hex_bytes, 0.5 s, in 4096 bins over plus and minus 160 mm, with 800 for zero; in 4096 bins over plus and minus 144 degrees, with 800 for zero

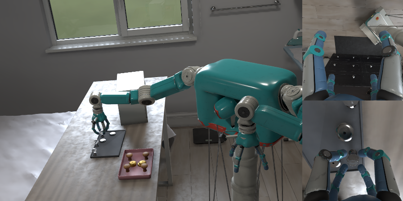R -400 1020 1897, 0 100 0, -55 0 84, 37, tips 0 -25 123, 25 0 122, 0 25 123, -24 0 123. L 273 791 1140, 2 100 -1, -69 2 73, 126, tips 0 73 123, 73 0 123, 0 -73 123, -73 0 123. Base. Camera 1065, -4 41 91, 99 11 0

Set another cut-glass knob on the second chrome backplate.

7FF7FF813800800800CC78008448087C98008148007D781082780080C800800800800800800000800800800800800800800800800800800800800800800
